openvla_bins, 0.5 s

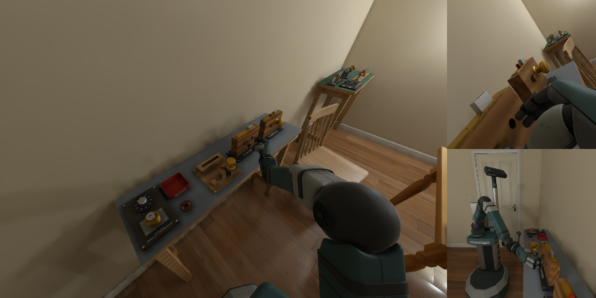R 150 -37 775, -61 -36 70, 78 -44 45, 42, tips 14 19 124, 21 76 125, 4 76 125. Base. Head 50 43. Camera 587, 0 -73 -68

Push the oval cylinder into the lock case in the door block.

136 137 108 124 134 123 75 128 133 128 128 121 128 128 120 128 128 128 128 128 128
